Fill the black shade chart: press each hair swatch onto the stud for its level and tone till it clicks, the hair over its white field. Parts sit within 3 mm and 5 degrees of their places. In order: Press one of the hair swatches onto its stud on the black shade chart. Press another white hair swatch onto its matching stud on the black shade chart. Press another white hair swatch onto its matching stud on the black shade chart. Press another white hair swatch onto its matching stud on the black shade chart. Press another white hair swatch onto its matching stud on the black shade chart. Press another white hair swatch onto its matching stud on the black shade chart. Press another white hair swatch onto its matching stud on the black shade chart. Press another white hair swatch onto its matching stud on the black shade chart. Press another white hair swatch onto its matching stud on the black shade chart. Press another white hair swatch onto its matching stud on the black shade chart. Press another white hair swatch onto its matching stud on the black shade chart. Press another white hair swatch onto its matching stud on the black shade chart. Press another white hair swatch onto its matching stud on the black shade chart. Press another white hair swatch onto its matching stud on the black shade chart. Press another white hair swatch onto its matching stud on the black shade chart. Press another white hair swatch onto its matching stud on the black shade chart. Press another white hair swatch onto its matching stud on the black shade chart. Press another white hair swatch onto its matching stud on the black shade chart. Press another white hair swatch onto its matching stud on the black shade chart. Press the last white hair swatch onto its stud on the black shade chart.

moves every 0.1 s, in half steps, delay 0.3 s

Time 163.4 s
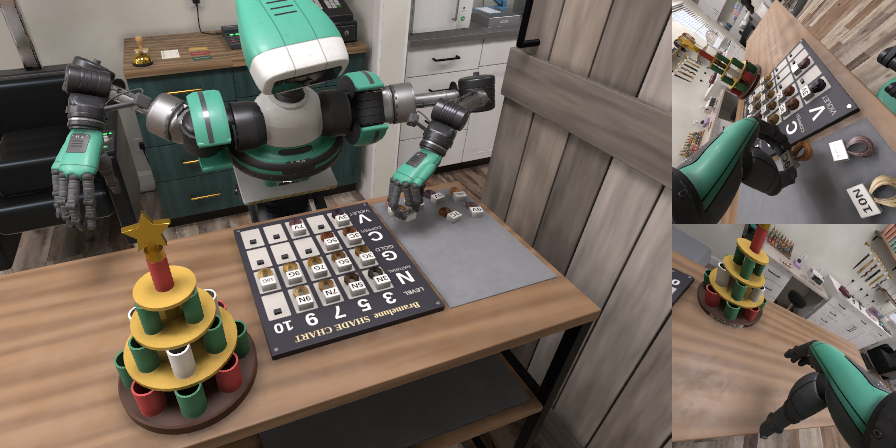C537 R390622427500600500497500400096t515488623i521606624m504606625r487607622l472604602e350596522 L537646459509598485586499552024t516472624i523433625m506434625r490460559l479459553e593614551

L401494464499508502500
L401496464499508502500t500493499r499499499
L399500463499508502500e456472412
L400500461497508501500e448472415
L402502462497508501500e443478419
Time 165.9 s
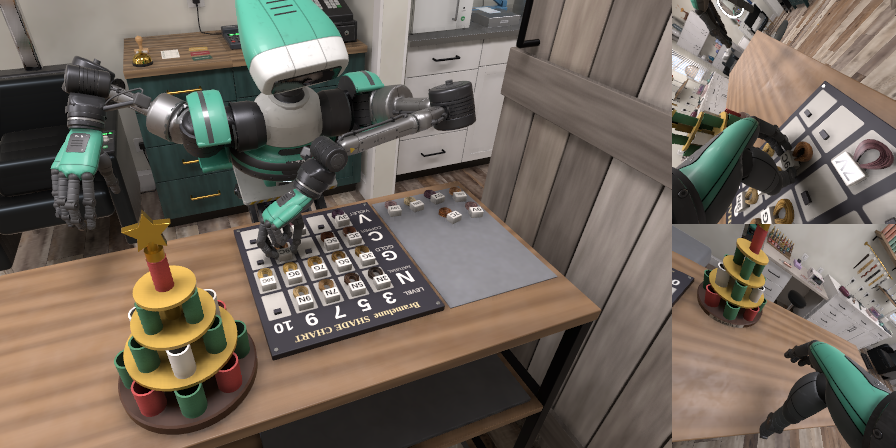C537 R390621427500600500497500400096t515488623i521606624m504606625r487607622l472604602e350596522 L473653434505598483595500531023t515472624i524434625m507434625r490457556l478458551e564599493

L500502500t500500501i499500500m500501500
Lt500501500i500499500m500499500
L500500500t500501500i500498500m500498500
Lt500502499i501497500m500497500
L500494500t500502500i500497500m500497500
L500482500502500497500t500504500i500497500m500496500
L502470501503500490500r500500503l500501503
L518472501505500487500i500498500r500501504
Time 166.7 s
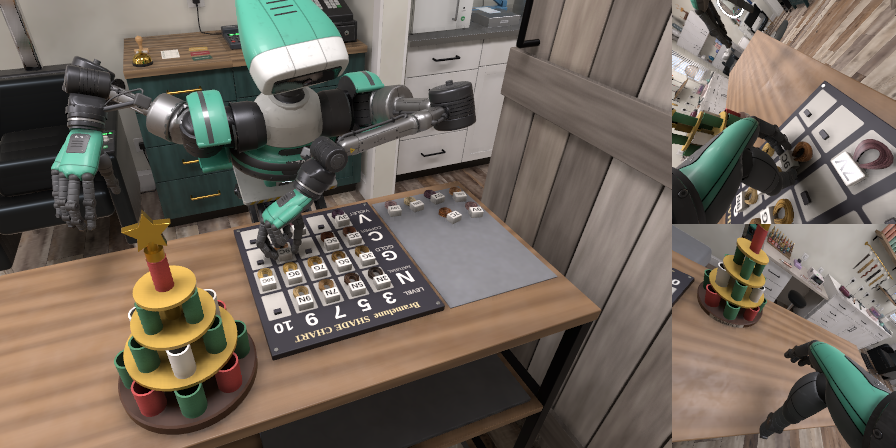C537 R390622427500600500497500400096t515488623i521606624m504606625r487607622l472604602e350596522 L473653434506598483595500531028t515475624i523432625m507432625r490457556l478458551e564600493

L532482500506500485500m500499500r500503505l501502506
L533496498505500487500t501501500r500502506l500501503
L522506499503500490500r500500504
L509514501r500499503l500500502
L502518501r500500502
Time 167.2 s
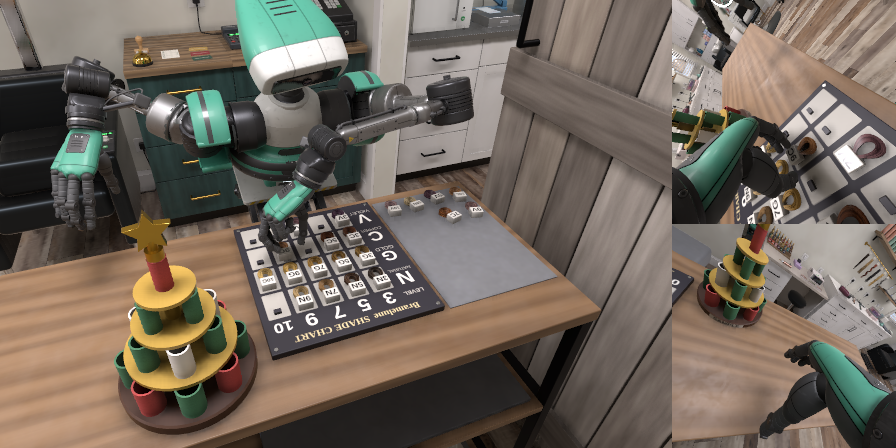C537 R390622427500600500497500400096t515488623i521606624m504606625r487607622l472604602e350596522 L476648434514598486595491531035t514478624i524428625m507428625r490459560l478459554e562597493

L502532501i500499500e503506499
L503544502l500500502e498504496
L506544501i501495502r500500501e502510497
Li502493503
Li503491504l501501501
